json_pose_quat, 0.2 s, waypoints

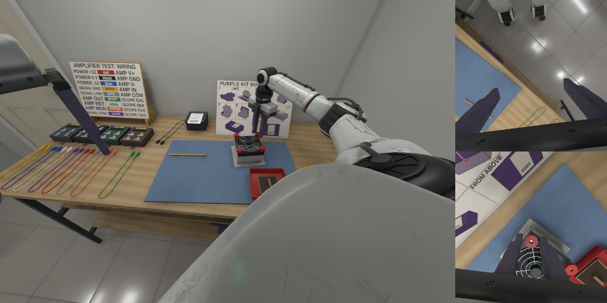R 439 -603 108, 0 0 -100, -98 22 0, 34. L 441 15 363, 0 0 -100, 0 100 0, 128. Base. Head -47 43. Camera 127 -60 548, 50 -53 -68, -73 -69 0
{"right": {"position": [0.439, -0.603, 0.108], "rotation": [0.001, -0.625, 0.780, 0.000], "gripper": 0.034}, "left": {"position": [0.441, 0.015, 0.363], "rotation": [0.001, -0.001, 1.000, 0.000], "gripper": 0.128}, "base": [0.000, 0.000, 0.000], "head": [-0.812, 0.749]}

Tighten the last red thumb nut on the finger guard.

{"right": {"rotation": [0.001, -0.793, 0.609, 0.000]}}
